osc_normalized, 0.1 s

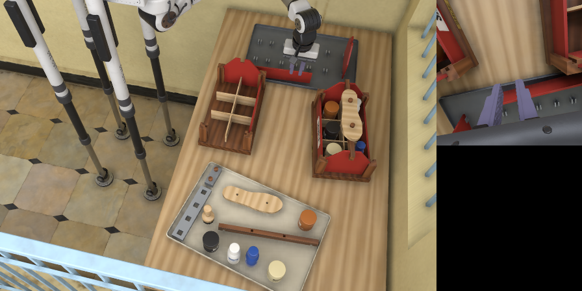R 720 3 157, 0 0 -100, -100 0 0, 20. Base. Camera 678 -1031 1279, -12 51 -85, 97 22 0

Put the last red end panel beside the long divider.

[0.115, 0.126, 0.028, 0.000, 0.000, 0.000, 0.64, 0.000, 0.000, 0.000]
